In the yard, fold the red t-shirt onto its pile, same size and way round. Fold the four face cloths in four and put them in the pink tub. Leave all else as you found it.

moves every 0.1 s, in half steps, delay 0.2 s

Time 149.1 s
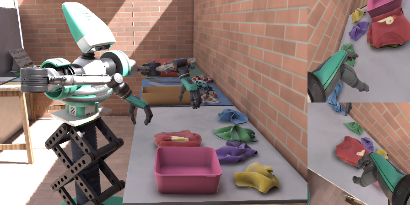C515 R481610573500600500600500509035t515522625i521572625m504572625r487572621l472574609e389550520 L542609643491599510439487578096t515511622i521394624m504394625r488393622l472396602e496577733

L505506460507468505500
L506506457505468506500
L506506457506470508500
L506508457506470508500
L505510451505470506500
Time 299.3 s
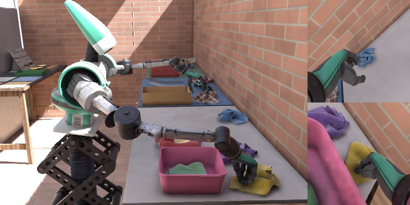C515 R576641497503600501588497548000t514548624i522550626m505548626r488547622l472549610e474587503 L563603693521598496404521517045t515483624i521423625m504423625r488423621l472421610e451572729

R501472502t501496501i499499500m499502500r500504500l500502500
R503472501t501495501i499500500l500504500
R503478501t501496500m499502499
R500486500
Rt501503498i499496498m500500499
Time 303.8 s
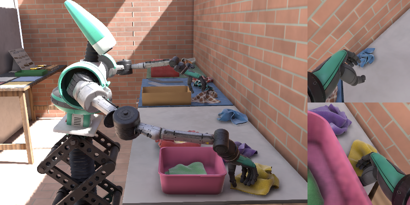C515 R574643496502600501587497550026t515527624i521568625m504568625r488567622l472569609e474587502 L563603693521598496404521517045t515483624i521423625m504423625r488423621l472421610e451572729

Rt503526491i499487495m500493497r500495500
Rt503526491i499486496l500497500
Rt501512496i500493498m500496499r500498500l500498500
Rt500503499i500495499r500498500l500498500
Rt500498501i500496499m500500501r500497500l500497500
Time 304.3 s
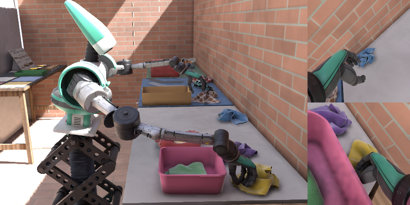C515 R574644495502600502587497550000t516544620i521558623m504560623r488560622l472563609e474587502 L563603693521598496404521517045t515483624i521423625m504423625r488423621l472421610e451572729

Rt500496502i500497500l500497500
Rt500494502i500500501m500501501r500498500
Rt500494502r500498500l500498500
hold
Rt499496502
Ri500501501m500501501
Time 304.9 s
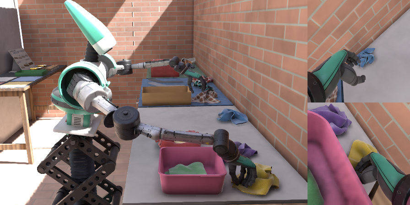C515 R574644496503600502587497550004t516539622i521557624m504559624r488556622l472558609e474587502 L563602693521598496404521517045t515483624i521423625m504423625r488423621l472421610e451572729

Rt500497502i500502501
Rt500498501m500500501r500499500l500499500
R500502500i501500500m500499500
R504502503i500499500r500498500l500498500
R510502506m500499500
R516502510
R519502511
R517498512
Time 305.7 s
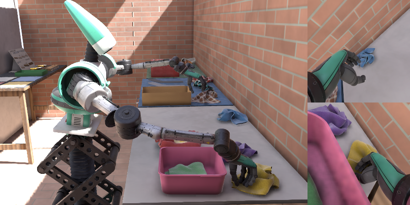C515 R575643496503600502587497550008t515535624i521558625m504559625r488553622l472555609e475587503 L562602693521598496404521517045t515483624i521423625m504423625r488423621l472421610e451572729

R513494509
R508486503
R503480501
R500484500
Rt500498500i500503500m500502500r500507500l500505500
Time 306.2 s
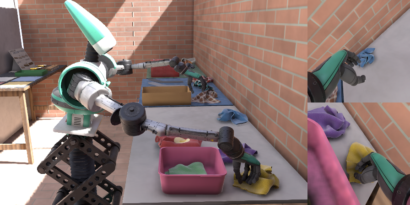C515 R578642498502600502587497550008t515535624i521558625m504559625r488553622l472555609e479585507 L563603693521598496404521517045t515483624i521423625m504423625r488423621l472421610e451572729

Rt500495500i500506500m500505500r500508499l500510500
Rr500509500
Rt500499500i500501500m500501500r500504500l501504500
R498498501t500495500i500505500m500505500r500507501l501506500
Rt500490500i500510500m500510500r500511500l500511500
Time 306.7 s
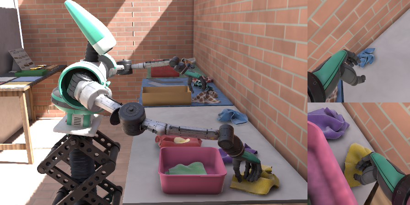C515 R578640498503600502587497550017t515531624i521563625m504563625r488562621l472564609e478584507 L563603693521598496404521517045t515483624i521423625m504423625r488423621l472421610e451572729

Rt500486500i500514500m500513500r500514500l500513500
Rl500510500
Rm500505500
hold
hold
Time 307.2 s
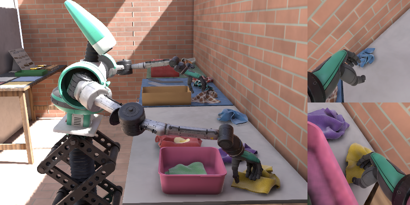C515 R578640498503600502587497550043t515518624i521576625m504576625r488577622l472578609e478584506 L563603693521598496404521517045t515483624i521423625m504423625r488423621l472421610e451572729

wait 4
R498498501499514498500
R496498500499528498500
R492504502502530499500
R493506503502524499500e474502475
R497506504500514500500
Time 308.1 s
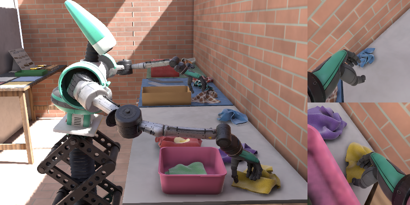C515 R578640498503600501591497541045t515517624i521577625m504577625r488577621l473579609e474586503 L563603693521598496404521517045t515483624i521423625m504423625r488423621l472421610e451572729

hold
R500500500
hold
hold
hold
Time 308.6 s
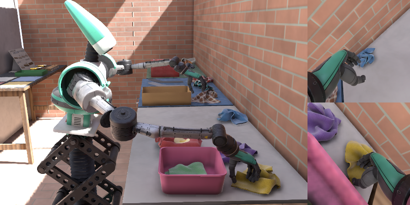C515 R577641499503600501595496531045t515516624i521577625m504577625r488577621l473579609e471586499 L563603693521598496404521517045t515483624i521423625m504423625r488423621l472421610e451572729

R500504500
R500508500
R500510500
R500510500
hold
hold
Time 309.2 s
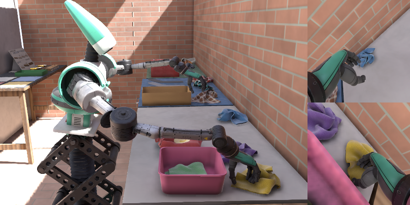C515 R577643499503600501595496531045t515516624i521577625m504577625r488577621l473579609e471587500 L563603693521598496404521517045t515483624i521423625m504423625r488423621l472421610e451572729

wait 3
R500502500
hold
Rt500501501
hold
hold
R500504500t500506500i500495500m500495500r500495500l500495500
R503504501
R505504502t500506499i500495500m500495500r500495500l500495500
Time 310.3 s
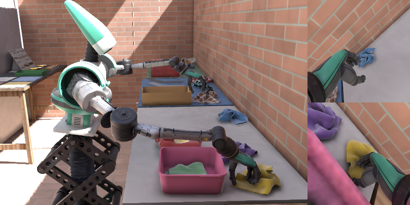C515 R577643499503600501595497531045t515517625i521577625m504577625r488577621l473579609e471587500 L563602693521598496404521517045t515483624i521423625m504423625r488423621l472421610e451572729

R505504502t500506499i500495500m500495500r500495500l500495500
R505504502m500495500r500495500l500495500
Rt500504500i500495500m500495500r500495500l500495500
R505502502t500504500i500495500m500495500r500495500l500495500
Ri500495500m500495500r500495500l500495500
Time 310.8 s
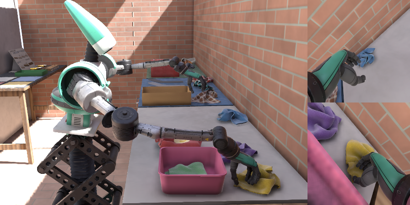C515 R578644499503600501595497531030t515523624i521569625m504568625r488569622l472570609e472587501 L563603693521598496404521517045t515483624i521423625m504423625r488423621l472421610e451572729

R504504500t500505500i500495500m500495500r500495500l500495500
R504504500i500495500m500495500r500495500l500495500
R505504502t500505500i500495500m500495500r500495500l500495500
Rt500505500i500495500m500495500r500495500l500495500
R504504503t501505500i500495500m500495500r500495500l500495500
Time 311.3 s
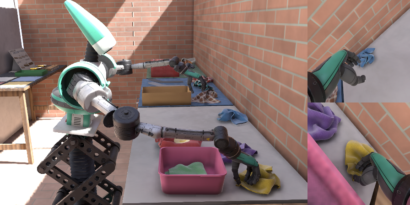C515 R579644499503600501595497531018t514528624i521561625m504561625r488561622l472563609e473587502 L562602693521598496404521517045t515483624i521423625m504423625r488423621l472421610e451572729

R503504501t501506500i500495500m500495500r500495500l500494500
R503504501t501506500i500494500m500495500r500495500l500494500
Rt500506500i500494500m500495500r500495500l501494500
Rt500506500i500494499m500495500r500495500l501494500
Rt500507499i500493498m500494499r500495500
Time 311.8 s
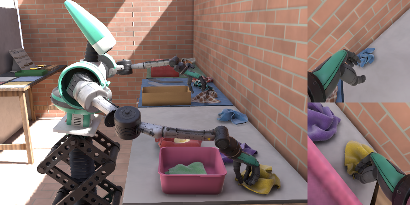C515 R580644500503600501595496531004t515535625i521554626m504553626r488553622l472554609e474587503 L562602693521598496404521517045t515483624i521423625m504423625r488423621l472421610e451572729

Rt500505499i500496499m500497499
Rt502518494i499490496m501495497
Rt504532486i498483492m501491495
Rt505541478i497477489m501488493
R500504500
R500496500m502489494
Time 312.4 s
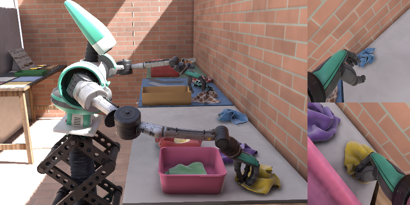C515 R580643500504600501595496531000t515537625i521551626m504551626r488547622l473549609e474587503 L563602693521598496404521517045t515483624i521423625m504423625r488423621l472421610e451572729

R502488499
R503476501m503490495
R504466503t505540479m502489495
R504460503m501488494
R504458503i496477488
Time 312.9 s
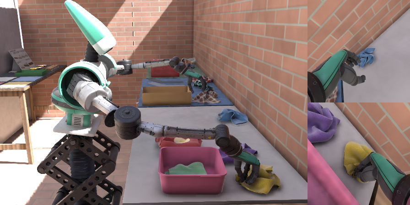C515 R580641500503600501595497531000t515539625i522550625m504550625r488547622l473549609e474586503 L563603693521598496404521517045t515483624i521423625m504423625r488423621l472421610e451572729

R504458505
R504458505
R505460506502500499500m501487493
R505460506501500497500
R505460506501500497500
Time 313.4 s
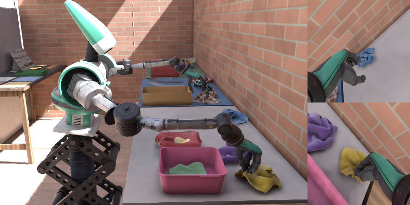C515 R581631501504600501595496531000t516540625i522551626m504550626r488547622l473549609e475583502 L563602693521598496404521517045t515483624i521423625m504423625r488423621l472421610e451572729

R504460505500500496500t506530482
R505462506502500495500t506528483i496479489m502493496
R503468507
R503474507501500497500t501492503i499502501m501505502r500504500l500504500
R503480505501500497500t501492503m500505501
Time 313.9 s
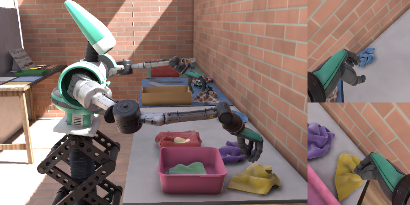C515 R583621502507600502595493531000t514550622i522548625m503545624r488547622l473549609e475580501 L563603693521598496404521517045t515483624i521423625m504423625r488423621l472421610e451572729

R501488502
Rt502507498i498492497m500501500
Rt502509496i499491496
R500500500t501503498i499494498m499502501
Rt500495500i500499500m499504502
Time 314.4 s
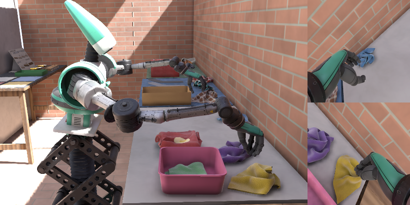C515 R583617503508600502595491531000t514548623i522552626m504547624r488551622l473553609e475579500 L563603693521598496404521517045t515483624i521423625m504423625r488423621l472421610e451572729

Rt500493501i500501500
Rt500495500m499504502
Rt499497500i500499500
R502500504t499496501i501503501m498506503r500501500l499502500
R507502510500502500500t499486502i501512503m498514504r499509501l498510501e506492504
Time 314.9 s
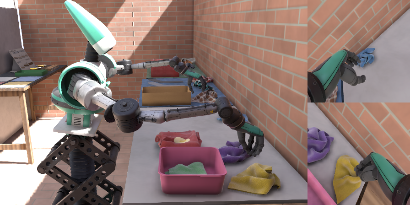C515 R584617503508600503595491531000t514546622i522551626m504546624r488551622l473553609e475579500 L563603693521598496404521517045t515483624i521423625m504423625r488423621l472421610e451572729

R511504519501504502500t499472502i502522502m498525504r499520501l499522501
R515506526499506503500t500469501i500526500m498529502r500522500l500522500
R517512530499506503500t500479500m500519499r501514499
R519514531498508501500t501490500i498510497m502510498r501510499l501510499
R518516529499508503500t501498500r500507500
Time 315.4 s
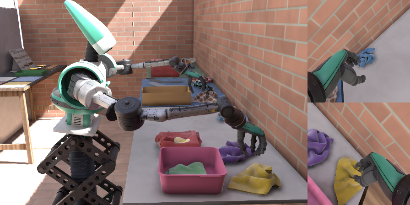C515 R586618507507600502596492528033t513522623i524571629m501570628r487569623l471572611e477578502 L563602693521598496404521517045t515483624i521423625m504423625r488423621l472421610e451572729

R516518528r500505500
R514520524498504501500i499500499
R512522521500504500500
R511524519500504500500t500501501
R511528517t501501501i499499499m501499499
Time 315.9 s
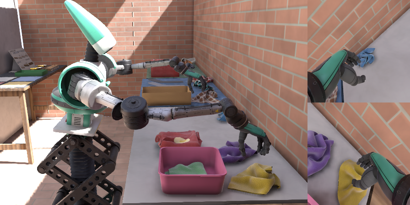C515 R590622514506600501597494523052t514513623i522580626m503580626r488580622l472582610e481579508 L563603693521598496404521517045t515483624i521423625m504423625r488423621l472421610e451572729

R511532517499502503500
R510534515i500499500
R508536512
R504536505
R500534500
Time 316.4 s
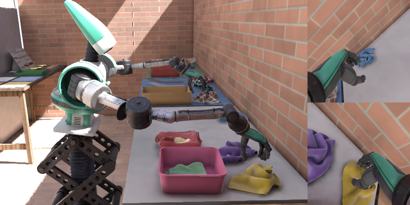C515 R593630518504600501598496521050t515514624i521579625m504579625r488580622l472582610e484581513 L563603693521598496404521517045t515483624i521423625m504423625r488423621l472421610e451572729

R499530498
R498528501
R500520500
R500514500
hold
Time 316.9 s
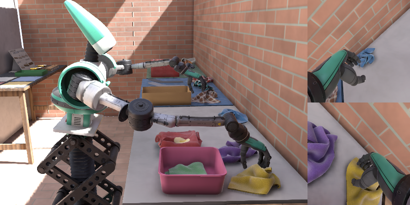C515 R593639519504600501598496521050t515514624i521579625m504579625r488580622l472582610e485584516 L563602693521598496404521517045t515483624i521423625m504423625r488423621l472421610e451572729

hold
hold
R500504500
R500508500
R500510500
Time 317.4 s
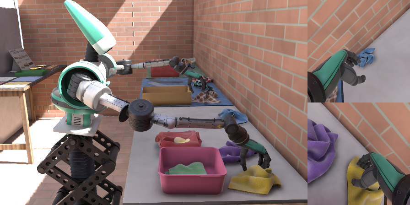C515 R594640519504600501598496521050t515514624i521579625m504579625r488580622l472582610e485584517 L563603693521598496404521517045t515483624i521423625m504423625r488423621l472421610e451572729

R500510500
R498512501
R498512501m500501500
hold
hold
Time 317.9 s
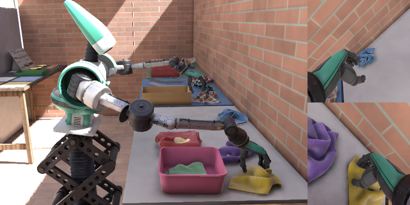C515 R594642519505600501598495521050t515514624i521579625m504579625r488580621l472582610e485585518 L562602693521598496404521517045t515483624i521423625m504423625r488423621l472421610e451572729

R499506498502502495500i500501500m500501501
R497502499504500489500
R496502497503500492500r499501500
hold
hold
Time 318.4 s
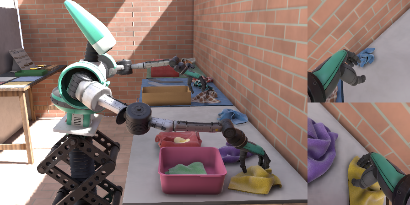C515 R594642519510599502597490521050t515514624i521579625m504580626r488580621l472582610e483587515 L563603693521598496404521517045t515483624i521423625m504423625r488423621l472421610e451572729

hold
Rt500505500i500495500m500495500r500495500l500496500
R497504499
Rt500505500i500495500m500494500
Rt500504500i500495500m500494500r500495500l500496500
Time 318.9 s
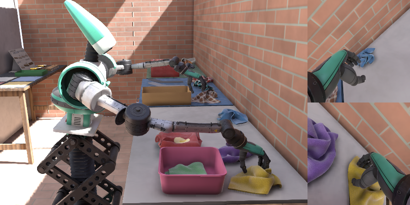C515 R594642519511599502597489521046t515516624i521577625m504578626r487578621l472580610e482587514 L563602693521598496404521517045t515483624i521423625m504423625r488423621l472421610e451572729

Rt500504500i500495500m500494500
Rt500504500i500495500m500494499r500495500l500496500
R496504497t500504500i500495500m500494499r500496500l500496500
Rt500504500i500495500m500494500r500496500l500496500
Rt500504500i500495500m500495500r500496500l500495500
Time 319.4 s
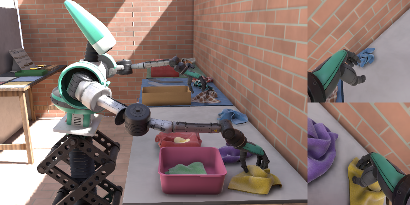C515 R593642519511599502597489521033t515522624i521570625m504570625r487572621l472575610e482588514 L563603693521598496404521517045t515483624i521423625m504423625r488423621l472421610e451572729

R497502499t500504500i500495500m500495500r500496500l500495500
Rt500505500i500494500m500494500r500496500l500495500
R497504499t500505500i500494500m500494500r500496501l501494500
R496504497t500505500i500494500m500494500r500496501l501494500
Rt500505500i500494500m500493500r500496500l500494500
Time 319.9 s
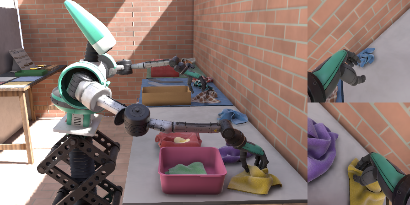C515 R593642519511599502597489520020t515528625i521562626m504563626r487566621l472568610e482588513 L563603693521598496404521517045t515483624i521423625m504423625r488423621l472421610e451572729

Rt500506499i500493499m500493499r500494500l500494500
R497506499t500507499i500492499m500492498l500494500
Ri500492499m500492498r500495500l500494499
R496506497t500502500i499492499r500494500l500494499
Rt501504499i499494499m501498499r500494500l500494500
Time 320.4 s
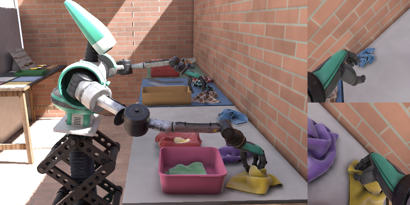C515 R593642519511599502597489521010t515531625i522555626m503556626r487560622l473558610e481588513 L563602693521598496404521517045t515483624i521423625m504423625r488423621l472421610e451572729

Rt502520494i499489496m501494497r500490500l500493500
Rt504535486i498483492m501490495r501491500
Rt506543480i497477489m501487494r501493499
Ri496479489m501488494r502493497
Ri494480490r501493496
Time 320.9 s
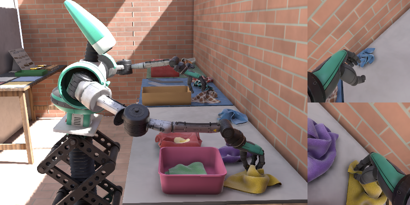C515 R593642519511599502597489521004t515533625i524550626m504554626r487551623l472549609e481588512 L562602693521598496404521517045t515483624i521423625m504423625r488423621l472421610e451572729

Ri496478489m501487494r501494497
R498502496t506539480
R498494496t506540480i496477489
R498484496
R496472497i497476488m504487494
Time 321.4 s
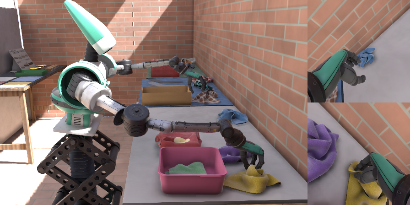C515 R593641519511599502597489521003t514534625i522552626m501553626r488547621l473549609e481588512 L563603693521598496404521517045t515483624i521423625m504423625r488423621l472421610e451572729

R496462500t506541480i496476488
R496458500e493480481
R493458499m500486493
R493458499
R494458501501500497500
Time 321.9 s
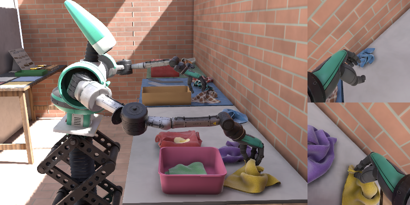C515 R592634519510599502597489520003t515535625i522552626m505553627r488546621l473549609e480585509 L563603693521598496404521517045t515483624i521423625m504423625r488423621l472421610e451572729

R493458499t506541479
R491458500501500497500
R489458501501500497500
R489462501501500497500
R488466499501500497500
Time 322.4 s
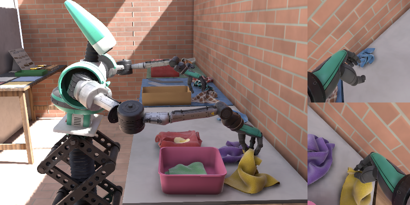C515 R590623519513599502597487520002t514535625i522552626m501553626r488545620l473549609e477582504 L563602693521598496404521517045t515483624i521423625m504423625r488423621l472421610e451572729

R491472500501500497500
R493478499501500497500
R496486500
hold
hold
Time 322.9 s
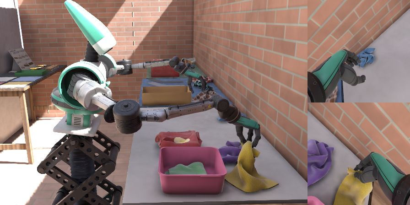C515 R588615519515599503597485520002t514535625i522552626m501553626r488545620l473549609e474580501 L563603693521598496404521517045t515483624i521423625m504423625r488423621l472421610e451572729

hold
R496476500501500497500 L496498502t500501500i500499500m500499500r500499500l500499500
R493450499 L494498501497498499500t500503500i500497500m500497500r500497500l500497500
R490426498500500496500 L489496501
R487414502 L487496502496496497500
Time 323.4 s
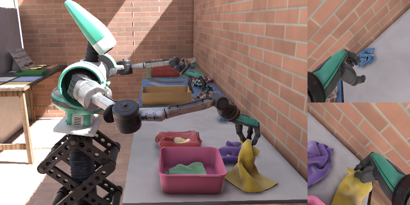C515 R587612519516599504597484520002t514535625i522552626m501553626r488545620l473549609e474580500 L562602693521598496404521517046t515483624i521423625m504423625r488422621l472421610e450572729

R486408503500500496500 L487494504496496497500
R483406502502500495500e494466487 L485494505495496498500
R483408502502500495500 L482494504495496498500
R483408502502500495500m504486493 L481494502495494498500
R481414502500500496500 L482496504495494498500
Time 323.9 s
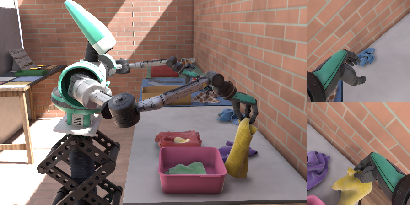C515 R584590519520598504596480520002t514535625i522552626m501553626r488545620l473549609e472573497 L559601694523597493404523513050t515486624i521420625m504420625r488420621l472418610e447571731

R480416505502500495500 L482496504495496498500
R480416514502498495500 L482496504495496498500
R480414523501496493500 L479494503495494498500
R480412541501494493500 L478494504495494498500
R478414555501494493500e512472510 L478494504494494496500
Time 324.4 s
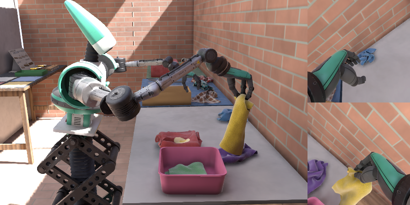C515 R579568521525597506594474520002t514535625i522552626m501553627r488545620l473549609e472567496 L555600695525596490404526508050t515486624i521420625m504420625r488420621l472418610e441569733

R477418567503492492500i496475488e509470509 L478492506494494496500
R476428574503492492500 L477494507494494496500
R475446577502490495500 L476492505494494496500
R477462576502490495500 L478494504495494498500
R477478576502490495500 L479494503495494498500
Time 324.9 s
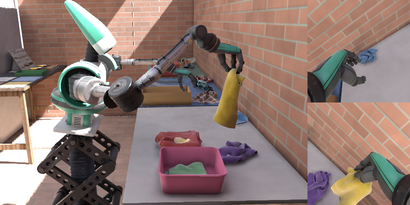C515 R574547537531595509591467526002t514535625i522551626m501553627r488545620l473549609e474560498 L549599696529595486404529501050t515486624i521420625m504420625r488420621l472418610e433565734

R478486578502490495500 L479496503494496496500
R478492582502490495500 L479494503494496496500
R476492587503490496500 L480494505496494495500
R475494590503488496500 L480494505496494497500
R474494593503488496500e517494521 L480494505495496498500
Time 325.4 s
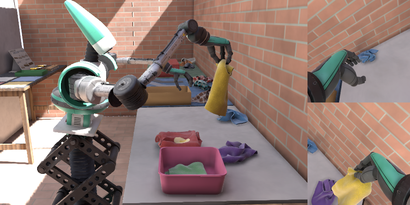C515 R568542558535593513587463533002t514535625i522551626m501553627r488545620l473549609e478559502 L543597697532593483405532495050t515486624i521420625m504420625r488420621l472418610e426561735

R477496594501488497500 L479494503494496496500
R477496595501488497500 L479494503496496495500
R477498598501488497500 L479494503496494495500
R477498595503488496500 L480494505494494496500
R478500593501488497500 L478494506494496496500
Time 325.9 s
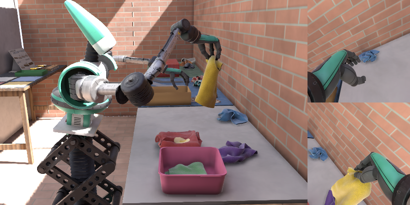C515 R562541583535592518582460542002t515535625i522551626m501552627r488545620l473549609e483558509 L538596698536591481407535489050t515486624i521420625m504420625r488420621l472418610e419557734

R479500590501490497500 L478494504496496497500
R479504590502490499500e521490543 L478494504496494497500
R481508589502490499500 L478494504496494495500
R481510589502490499500 L478494506495494494500
R481512589501490497500 L478494504496496495500
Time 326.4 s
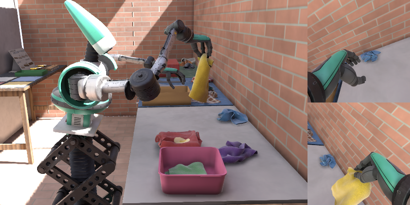C515 R556542607535591522577459549002t515535625i522552626m501552627r488544620l473549609e490556520 L533594699540589479409537483050t515486624i521420625m504420625r488420621l472418610e412553733

R484512581501490497500 L479494503496496495500
R486514571502492499500 L481496502496496497500
R489512554502494499500 L486496503496496497500
R492508539 L489496501
R496502520500498500500
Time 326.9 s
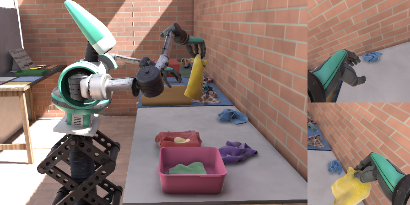C515 R552545628534591525572458554001t515536625i522552626m501552626r488544620l473549609e494556533 L528593700545586477411540478050t515486624i521420625m504420625r488420621l472418610e405551731

R497500508500498500500
hold
hold
hold
hold
